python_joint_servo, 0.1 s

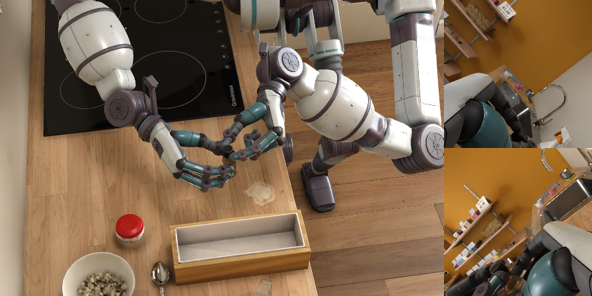R joints 43 116 -24 123 -124 -24 -55, 647 -338 175, 21 95 -22, 98 -21 1, 25, tips 23 35 153, 30 81 154, 6 81 153. L joints 96 -1 -63 120 -9 -89 139, 644 -324 213, 47 -87 -13, -88 -48 0, 6, tips 22 -40 153, 23 -77 155, 9 -55 79. Torso joints 292. Camera 1590 -457 1418, -62 7 -78, 14 99 -2
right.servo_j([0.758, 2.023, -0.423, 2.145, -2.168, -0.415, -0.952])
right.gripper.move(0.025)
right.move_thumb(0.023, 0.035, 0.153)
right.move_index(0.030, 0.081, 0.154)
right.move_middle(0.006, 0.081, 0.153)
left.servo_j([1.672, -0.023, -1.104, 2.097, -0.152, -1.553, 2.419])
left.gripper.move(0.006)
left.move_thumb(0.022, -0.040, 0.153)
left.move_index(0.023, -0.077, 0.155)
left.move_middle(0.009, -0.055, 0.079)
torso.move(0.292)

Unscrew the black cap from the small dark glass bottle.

right.servo_j([0.759, 2.023, -0.422, 2.146, -2.167, -0.413, -0.952])
right.gripper.move(0.010)
right.move_thumb(0.025, 0.057, 0.147)
right.move_index(0.030, 0.068, 0.150)
right.move_middle(0.006, 0.074, 0.151)
left.servo_j([1.671, -0.024, -1.104, 2.097, -0.151, -1.555, 2.420])
left.gripper.move(0.000)
left.move_thumb(0.023, -0.045, 0.152)
left.move_index(0.024, -0.071, 0.154)
